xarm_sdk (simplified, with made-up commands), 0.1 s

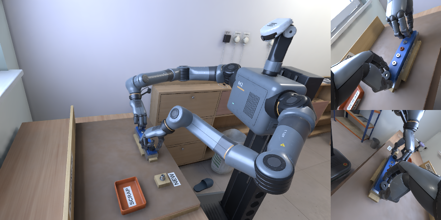R 598 -151 102, 0 -1 -100, -18 98 -1, 32, tips 17 22 124, 26 71 125, 6 71 124, -13 40 63. L 564 35 99, -1 1 -100, -92 40 1, 32, tips 16 -23 124, 26 -71 124, 6 -71 124, -13 -42 61. Base. Camera 711 678 637, -25 -85 -46, -97 22 12
right.set_servo_cartesian([598.2, -151.5, 101.7, -179.6, 0.1, -169.7])
right.set_gripper_position(281)
right.move_thumb(17.0, 22.4, 123.6)
right.move_index(25.7, 70.8, 124.8)
right.move_middle(5.6, 70.5, 124.4)
right.move_ring(-13.1, 39.7, 63.2)
left.set_servo_cartesian([563.5, 34.7, 98.6, 179.3, 0.1, -113.4])
left.set_gripper_position(282)
left.move_thumb(16.4, -22.6, 123.6)
left.move_index(25.7, -70.8, 124.5)
left.move_middle(5.6, -71.2, 124.4)
left.move_ring(-13.4, -41.7, 60.7)
base.move(0.0, 0.0, 0.0)

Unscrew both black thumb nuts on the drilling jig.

right.set_servo_cartesian([598.3, -151.4, 101.5, -180.1, -0.1, -194.2])
right.set_gripper_position(282)
right.move_thumb(16.6, 22.3, 123.6)
right.move_index(25.4, 71.0, 124.9)
right.move_middle(5.6, 70.8, 124.5)
right.move_ring(-13.2, 40.6, 66.4)
left.set_servo_cartesian([563.8, 34.6, 99.4, 179.7, -0.3, -137.9])
left.set_gripper_position(281)
left.move_thumb(16.5, -22.3, 123.6)
left.move_index(25.6, -70.9, 124.5)
left.move_middle(5.6, -71.7, 124.4)
left.move_ring(-13.4, -40.8, 65.2)
base.move(-0.1, 0.0, 0.0)
